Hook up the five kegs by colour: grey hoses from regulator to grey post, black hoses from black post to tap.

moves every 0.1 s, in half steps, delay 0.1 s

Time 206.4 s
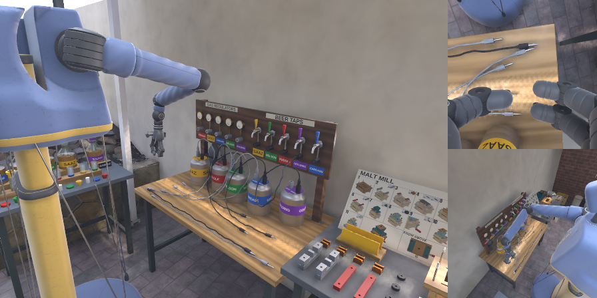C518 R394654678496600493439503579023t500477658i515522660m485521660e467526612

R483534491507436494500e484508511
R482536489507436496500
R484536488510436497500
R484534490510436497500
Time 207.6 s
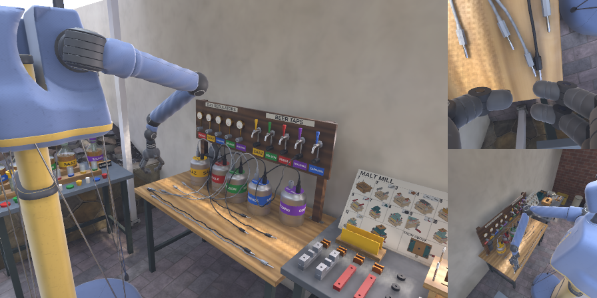C518 R385680672494599513417502444023t500477658i515522660m485521660e465531612

R491578492506452505500e503580461
R494580495503476503500e491578471
R497560497501492502500e489552484
R498522501502498499500
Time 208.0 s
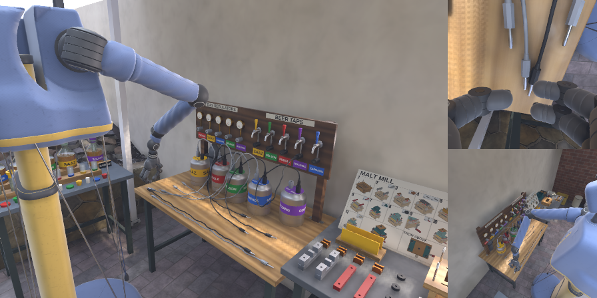C518 R383696670485598512441501419023t500477658i515522660m485521660e465546606

hold
R498498501
hold
hold
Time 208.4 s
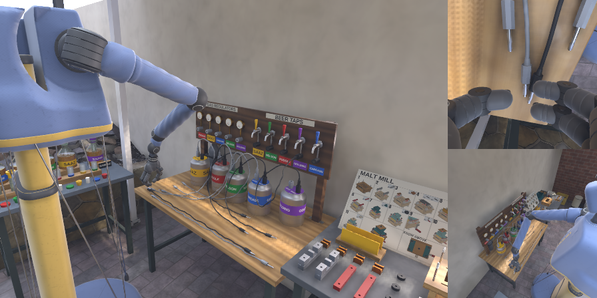C518 R383699670485598513442502419023t500477658i515522660m485521660e465549605

R505512496500498500500e504524480
R510528493e508546464
R508532493e502542472
R501526498e495526489
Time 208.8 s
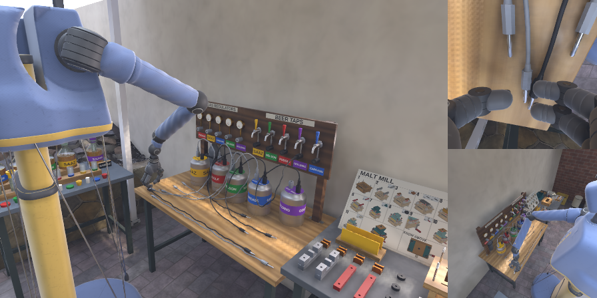C518 R384703670484598513443502418023t500477658i515522660m485521660e465554601

R502516506500500500500e493510498
R503508510
R506500513
R508500514
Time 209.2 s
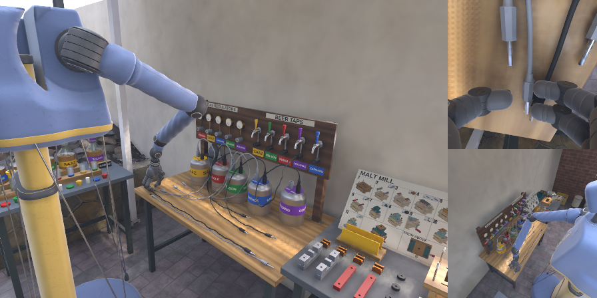C518 R385707670484598513443501418023t500477658i515522660m485521660e464557601

R512498517
R512498519
R513498521
R511498516
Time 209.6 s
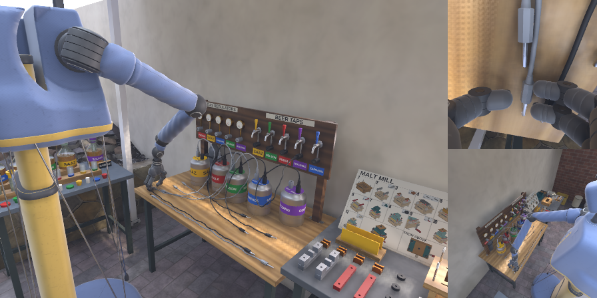C518 R388707674484598513443501418023t500477658i515522660m485521660e463557601

R515502493497500503500
R519508471492500507500
R511510476
R503510491
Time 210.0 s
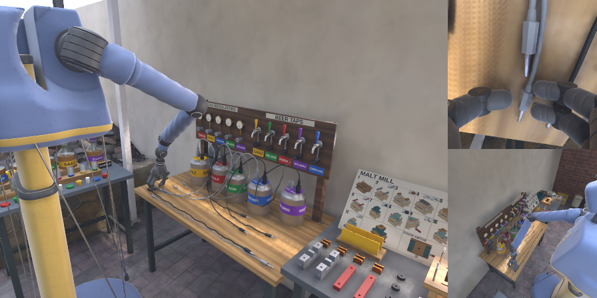C518 R392708673481598510443497418023t500477658i515522660m485521660e465557600

R498506499
hold
R498500501
hold
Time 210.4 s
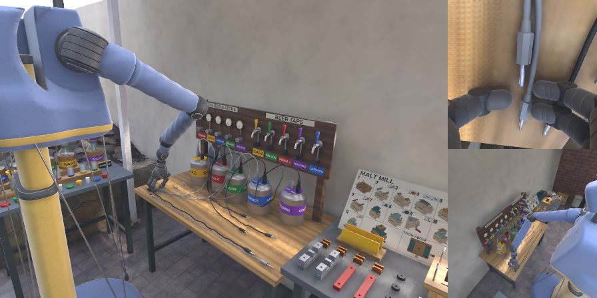C518 R392710672481598509443496418023t500477658i515521660m485521660e465558599

hold
R496496499500504500500
R491492498500510500500
R489496499499514498500
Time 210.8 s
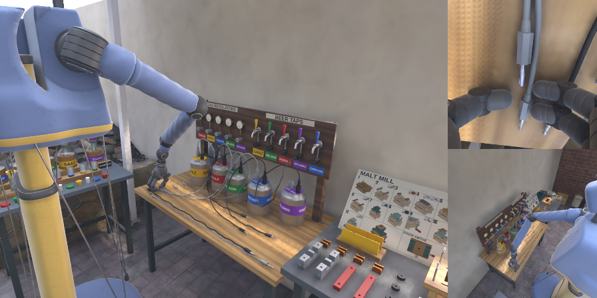C518 R392709672481598509442496419023t500477658i515521660m485521660e465558599

R489502499499514498500
R489502499500510500500
R494500500
hold
